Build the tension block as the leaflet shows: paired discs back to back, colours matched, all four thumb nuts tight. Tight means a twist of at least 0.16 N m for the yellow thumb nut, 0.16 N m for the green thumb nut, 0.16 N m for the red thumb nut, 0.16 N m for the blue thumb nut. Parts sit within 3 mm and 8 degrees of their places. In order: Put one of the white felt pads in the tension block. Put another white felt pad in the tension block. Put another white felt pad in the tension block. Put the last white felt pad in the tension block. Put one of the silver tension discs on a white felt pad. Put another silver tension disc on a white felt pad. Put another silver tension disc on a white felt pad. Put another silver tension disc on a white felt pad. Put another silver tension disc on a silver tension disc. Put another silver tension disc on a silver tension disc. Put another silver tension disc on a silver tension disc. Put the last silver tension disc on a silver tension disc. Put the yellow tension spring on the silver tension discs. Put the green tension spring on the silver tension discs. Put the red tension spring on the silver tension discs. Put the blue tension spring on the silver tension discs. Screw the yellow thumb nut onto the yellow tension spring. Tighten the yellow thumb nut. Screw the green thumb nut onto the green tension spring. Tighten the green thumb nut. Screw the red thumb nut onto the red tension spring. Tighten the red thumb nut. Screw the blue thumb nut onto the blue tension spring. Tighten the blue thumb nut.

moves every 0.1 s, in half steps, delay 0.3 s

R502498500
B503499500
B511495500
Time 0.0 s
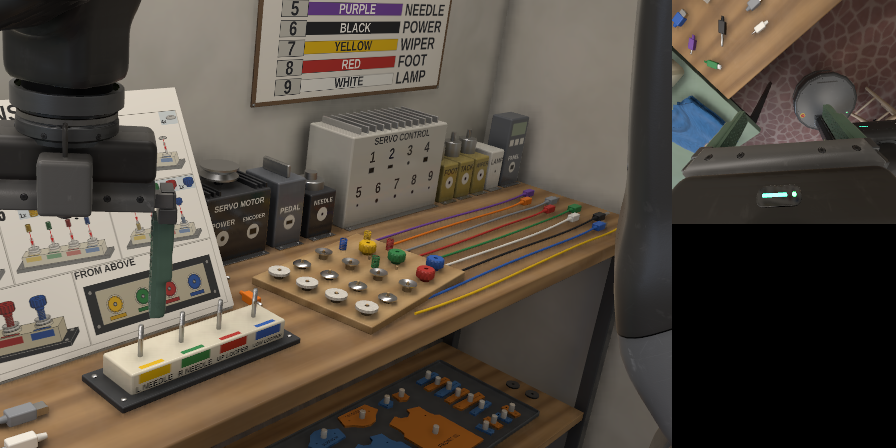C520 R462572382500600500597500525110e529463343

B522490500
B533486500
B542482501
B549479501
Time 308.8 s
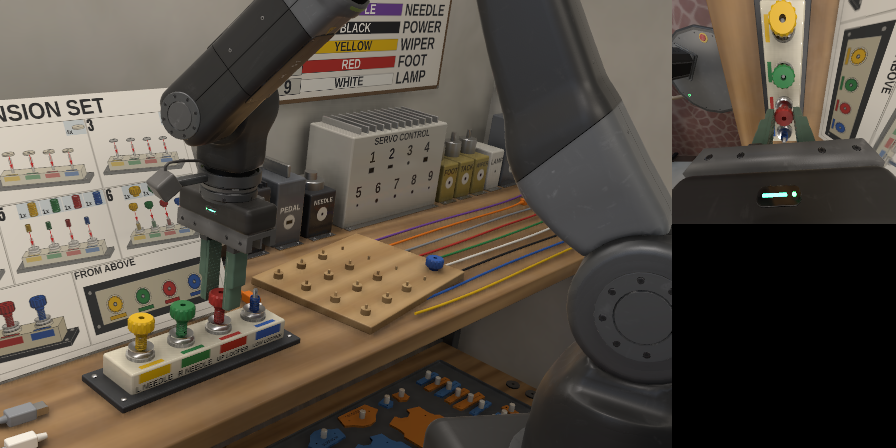C520 R480609466499600500436500577026e520475430

R504500499500602498500
R505500497500602500500
R505500497498602500500
R505500497498604500500
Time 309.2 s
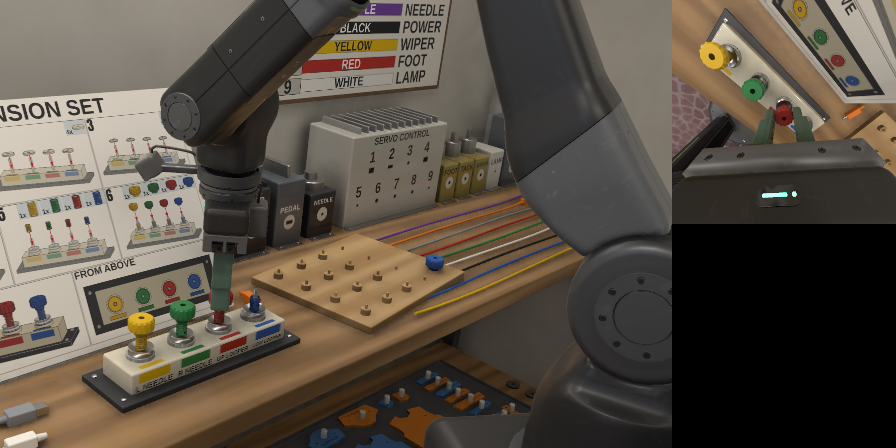C520 R480609467500600500508500600026e520475430

R505500497498604500500
R505500497498602500500
R505500497498602500500
R505500497500602500500
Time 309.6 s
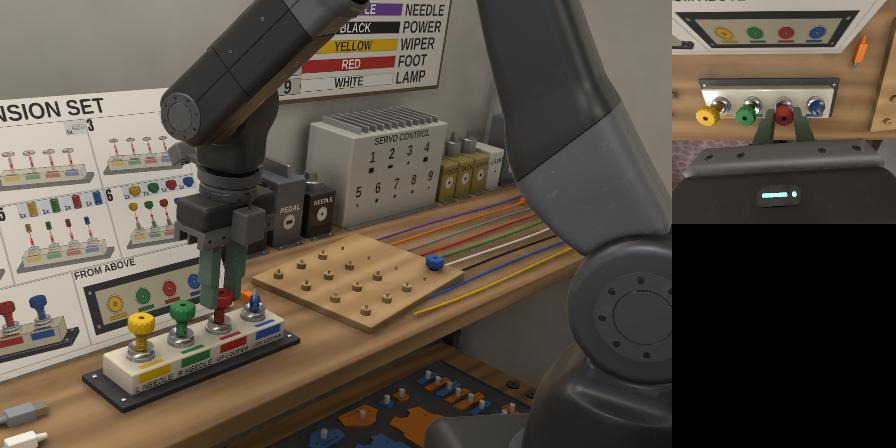C520 R480609467500600500576500565026e520475430

R503500496500602500500
R503500496498602500500
R503500496500602500500
R503500496500602500500
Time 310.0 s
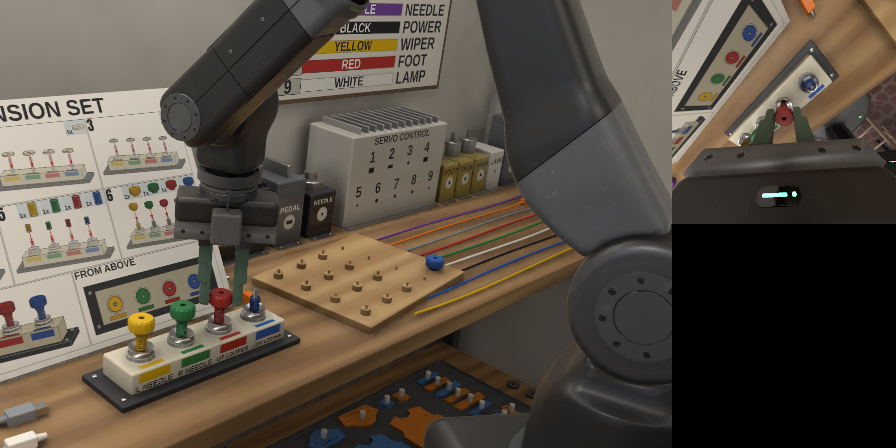C520 R480609467500600500598500482026e520475430

R503500496500602500500
R503500496500602500500
R503500496500602500500
R503500496500602500500
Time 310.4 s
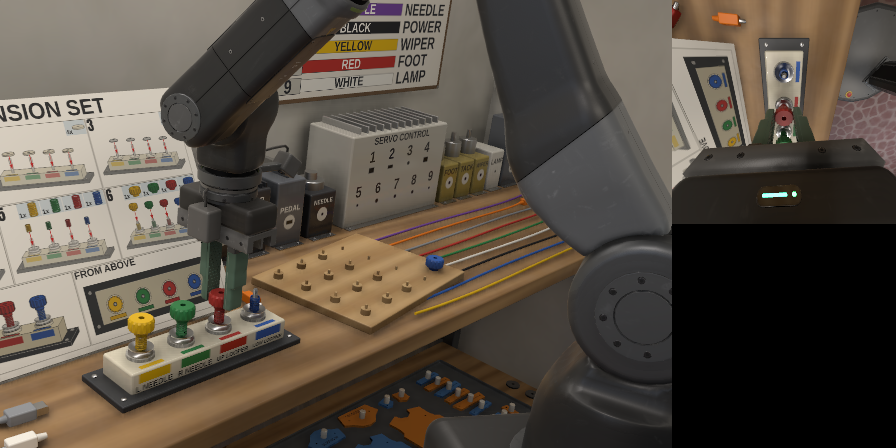C520 R480609467500600500565500424026e520475430

R502500498500596500500
R502500498500560500500
R502500498500520500511
hold
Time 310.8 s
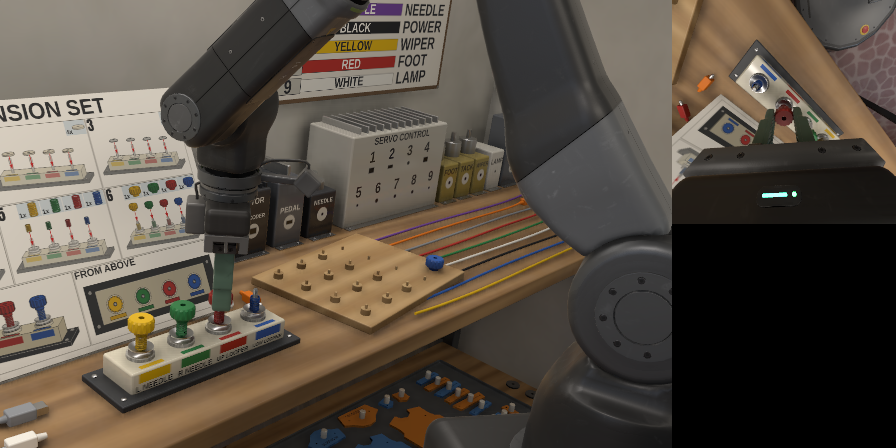C520 R480609467500600500494500400026e520475430

hold
hold
hold
hold
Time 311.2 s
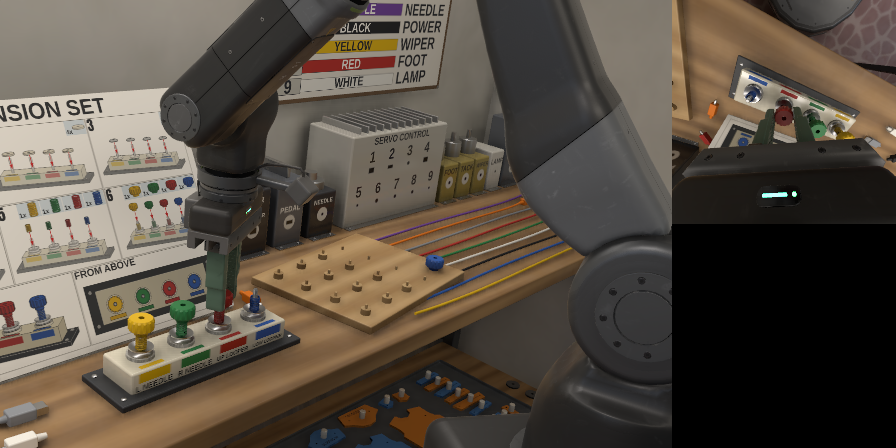C520 R480609466500600500476500403026e520475430

R502498500500492502500
R502498500500454502500
R502500498500412500500
R500500498500394500500
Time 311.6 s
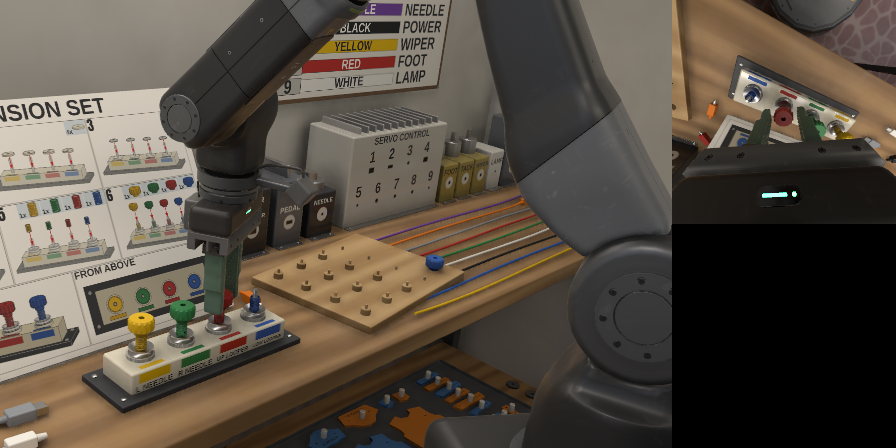C520 R480609466500600500477500403037e520475430

R500498500500392500500
R502498500500390500500
R502498498500390500500
R502498498500390500500
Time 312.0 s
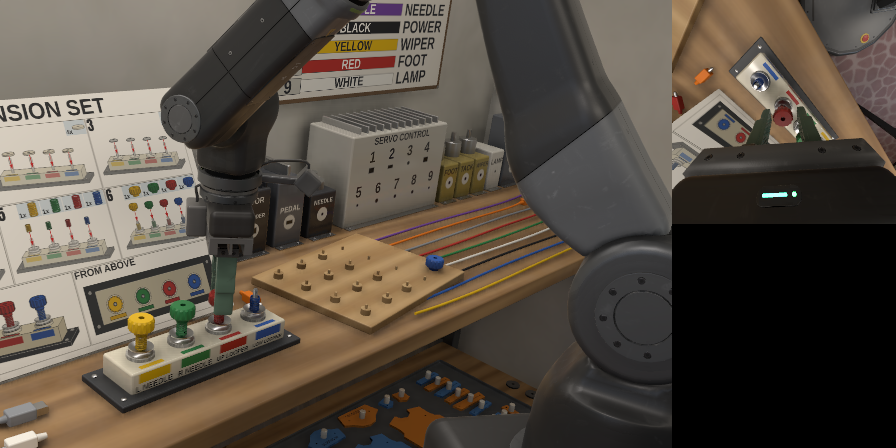C520 R480609466500600500541500409037e520475430

R502498500500390500500
R502500500500392500500
R502500500500392500500
R502498498498390500500
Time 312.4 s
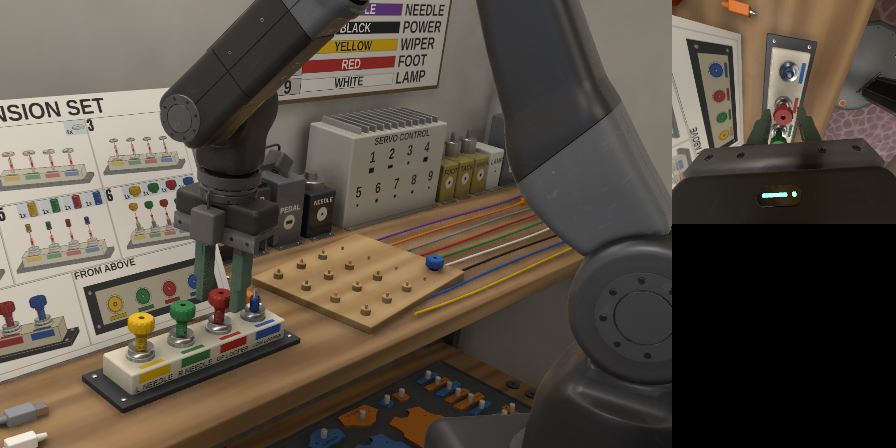C520 R480609466500600500598500480037e520475430

R502498498498390500500
R502500500500390500500
R502500500500390500500
R502498498500392500500
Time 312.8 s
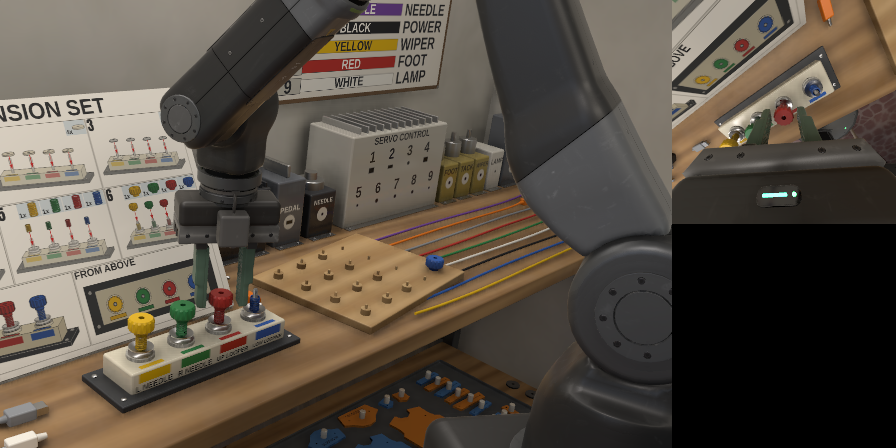C520 R480609466500600500586500551037e520475430

R502498498500392500500
R502498498500390500500
R502500500500390502500
R502500500500390502500
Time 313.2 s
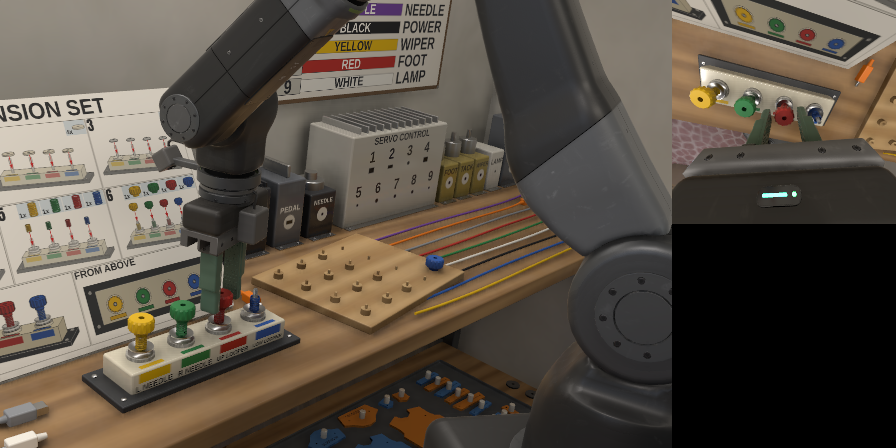C520 R480609466500600500521500598037e520475430

R502498500500390500500
R502498498500392500500
R502498498500392500500
R502498500500390500500
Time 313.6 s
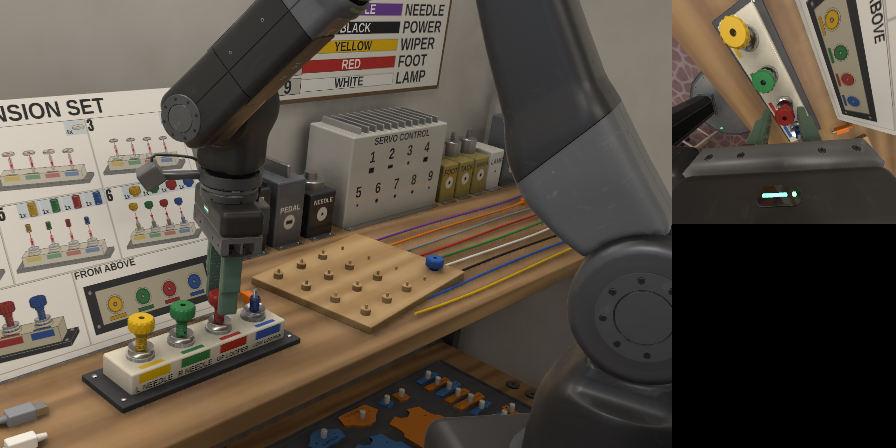C520 R480609466500600500432500574037e520475430

R502498500500390500500
R502500500500390500500
R502500498500390502500
R502498498500392502500
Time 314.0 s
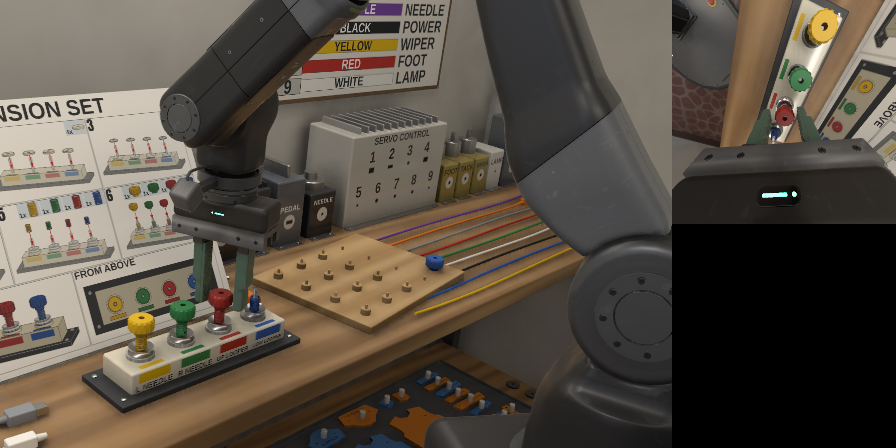C520 R480609466500600500400500510037e520475430

R502498500500400500500
R502498500500436500500
hold
hold
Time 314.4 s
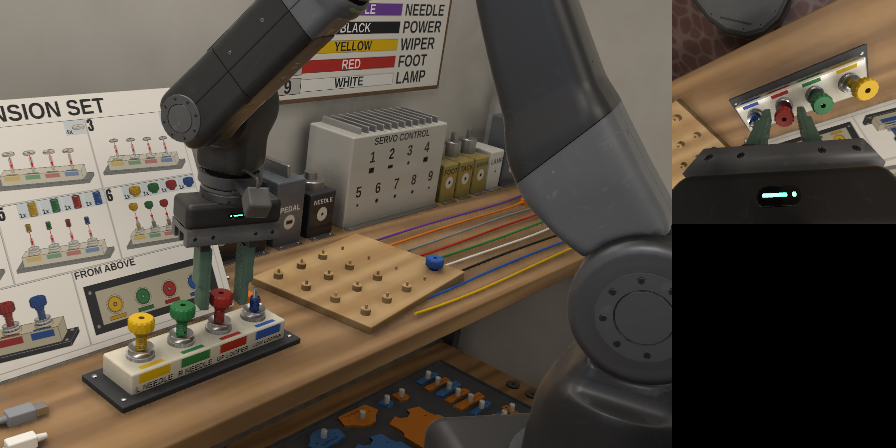C520 R480609466500600500425500434037e520475430

R502500498500500500476
hold
hold
hold
hold
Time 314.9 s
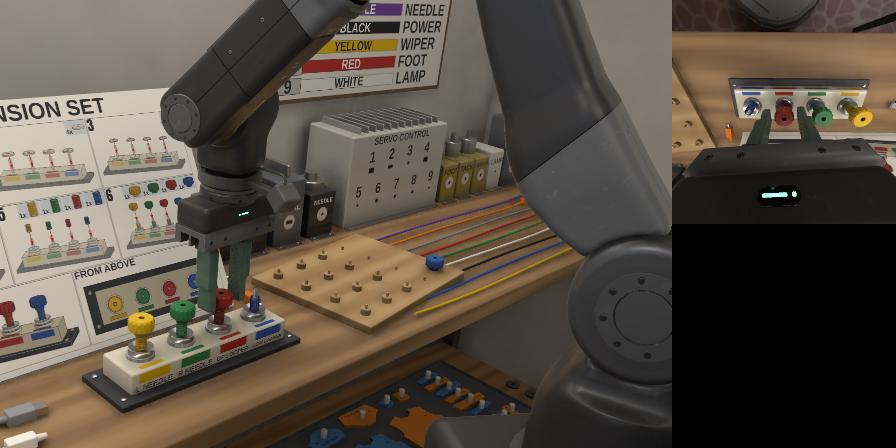C520 R480609466500600500439500421037e520475430

hold
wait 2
R500498500500542500500
R500498500500584500500
R502498500500598500500
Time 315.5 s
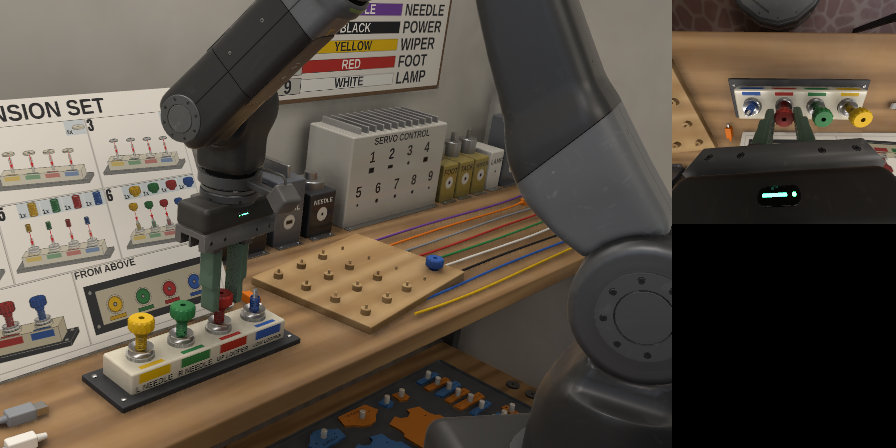C520 R480609466500600500436500423027e520475430

R502498500500600500500
R502498500500600500500
R502498500500600500500
R502498500500600500500
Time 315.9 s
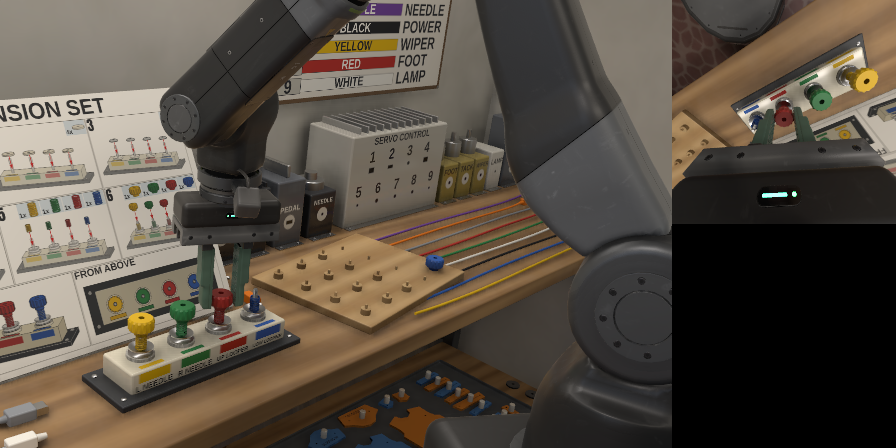C520 R480609466500600500402500478027e520475430

R504498501500598500500
R504498501500598500500
R504498501500600498500
R504498499500600498500
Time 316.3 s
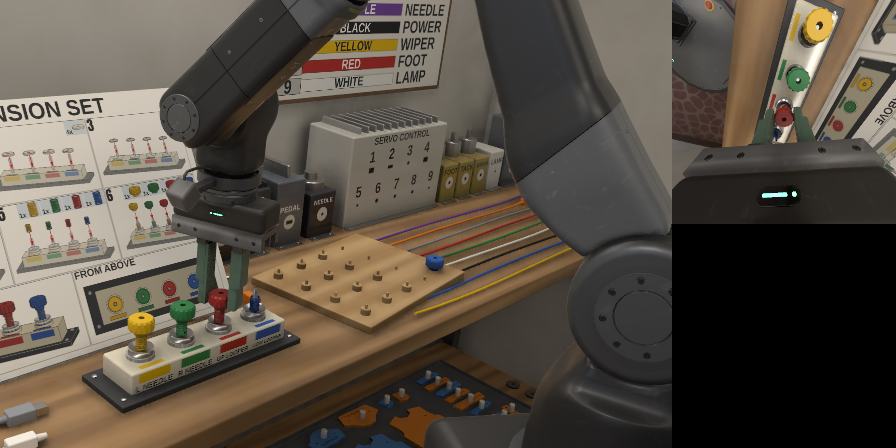C520 R480609466500600500419500559027e520475430

R504498499500600498500
R506498499500598498500
R506498499500598498500
R506498499500600498500
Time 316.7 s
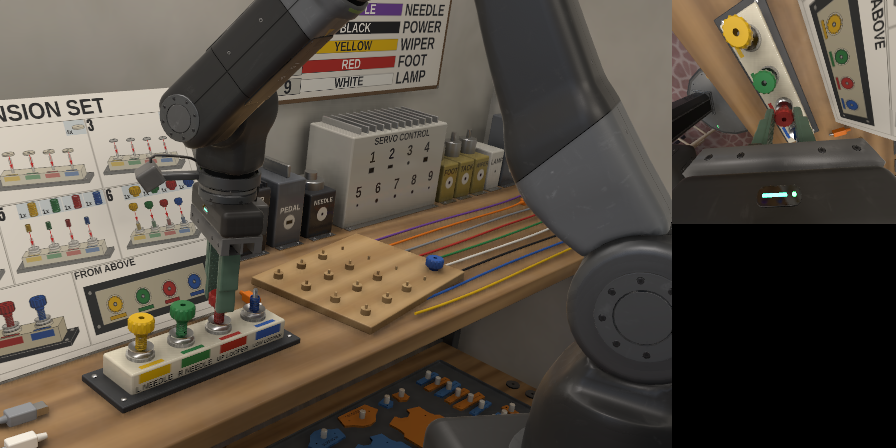C520 R479610466500600500473500596027e520475430

R507498497500600498500
R507498497500600498500
R507498497500600498500
R505498497500598498500
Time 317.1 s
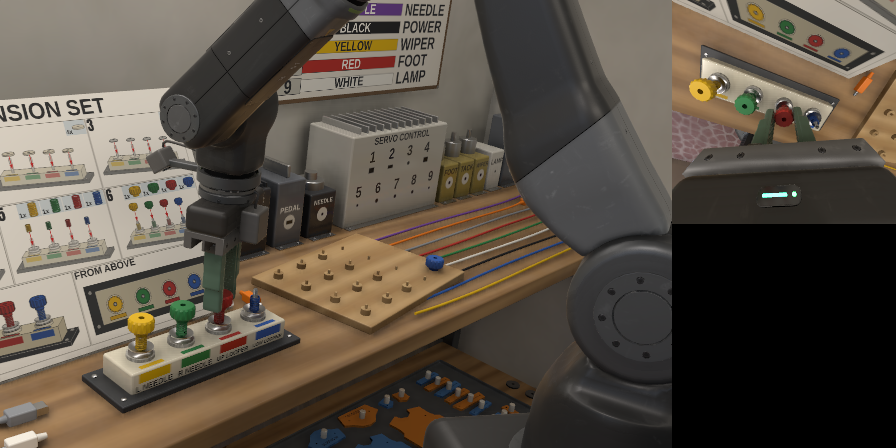C520 R480610467499600500555500584027e520475430

R505498497498596500500
R505498495498590500500
R505498495500578500500
R502498498500564500500
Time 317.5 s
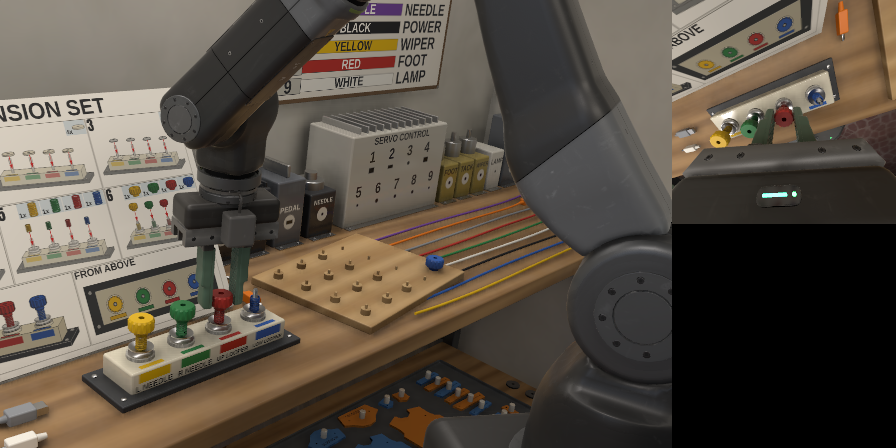C520 R480610467500600500594500534027e520475430

R502498500500550500500
R504498501500538500500
R504498501500528500500
R504498501500516500500
